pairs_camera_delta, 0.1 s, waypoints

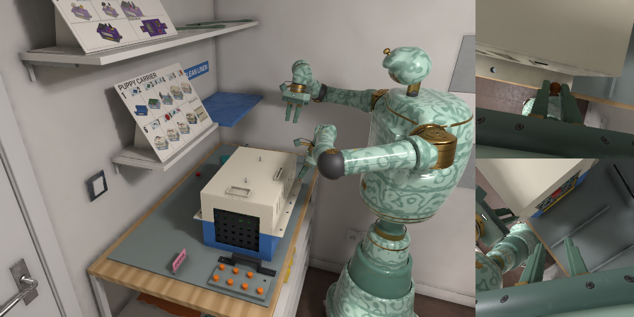R 236 -172 1417, -16 95 28, -71 -31 63, 31. L 269 69 1362, -34 78 53, 34 -42 84, 17. Base. Camera 1728, -1 -89 -45

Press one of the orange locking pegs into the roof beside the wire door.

R: position x=-1 y=+0 z=+0 rotation rx=+0.1 ry=-0.4 rz=-0.1 | L: position x=-4 y=+8 z=+3 grip=-17 | base forward=+0 left=+0 turn_left=+0.0
